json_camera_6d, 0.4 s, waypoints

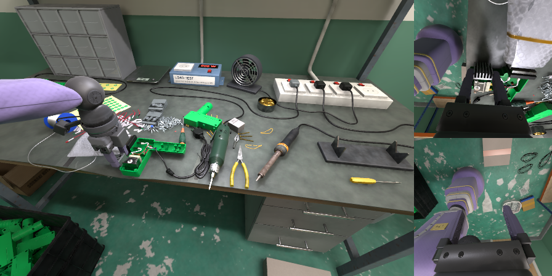R 257 51 132, 0 75 67, 99 9 -11, 68. L -228 48 448, 2 74 67, 17 -66 73, 32. Camera 376, 0 -74 -67
{"right": {"position": [0.257, 0.051, 0.132], "rotation": [0.142, -0.660, 0.738, 0.990, 0.095, -0.106], "gripper": 0.068}, "left": {"position": [-0.228, 0.048, 0.448], "rotation": [-0.986, -0.095, 0.138, 0.166, -0.661, 0.732], "gripper": 0.032}}

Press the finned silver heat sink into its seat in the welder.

{"right": {"position": [0.257, 0.052, 0.131], "rotation": [0.142, -0.661, 0.737, 0.990, 0.095, -0.106], "gripper": 0.068}, "left": {"position": [-0.227, 0.055, 0.453], "rotation": [-0.986, -0.095, 0.138, 0.166, -0.661, 0.732], "gripper": 0.000}}
